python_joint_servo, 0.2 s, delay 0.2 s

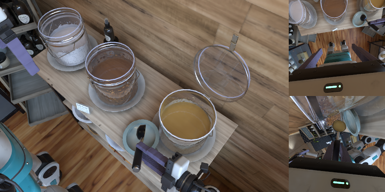R joints 18 64 -22 65 -38 102 -166, 384 -352 138, -3 98 -22, -48 -20 -85, 26. L joints 139 7 -87 83 -42 103 -98, 304 -25 449, 0 0 -100, 0 -100 0, 128. Torso joints 390. Camera 241 -536 886, 36 36 -86, 66 -75 -4
right.servo_j([0.320, 1.118, -0.385, 1.135, -0.655, 1.783, -2.897])
right.gripper.move(0.026)
left.servo_j([2.428, 0.129, -1.524, 1.445, -0.728, 1.791, -1.704])
left.gripper.move(0.128)
torso.move(0.390)

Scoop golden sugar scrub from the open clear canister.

right.servo_j([0.232, 1.079, -0.359, 1.077, -0.505, 1.776, -2.810])
right.gripper.move(0.000)
